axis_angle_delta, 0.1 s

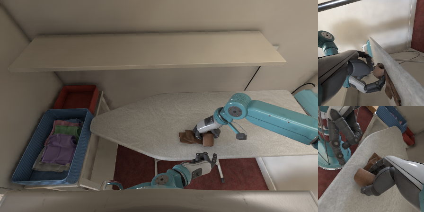R 357 -216 913, -4 -31 -95, 13 94 -31, 48, tips 15 14 125, 21 79 126, 4 76 126. L 282 -159 938, 84 -20 -50, 15 98 -14, 0, tips 32 -78 94, 29 -110 121, 5 -40 64. Base. Head 0 54. Camera 101 0 1503, 58 0 -81, 0 -100 0

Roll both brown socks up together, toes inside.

right position: 0.1 0.4 0.0; rotation: 1.00 0.00 0.00 3.5; gripper: 6.3; thumb: 0.0 -0.6 -0.1; index: 0.0 0.7 -0.1; middle: 0.0 1.0 -0.1
left position: 0.0 0.0 0.0; thumb: 0.0 0.0 0.0; index: 0.0 0.0 0.0; middle: 0.0 0.1 0.0
base: 0.0 0.0 0.0
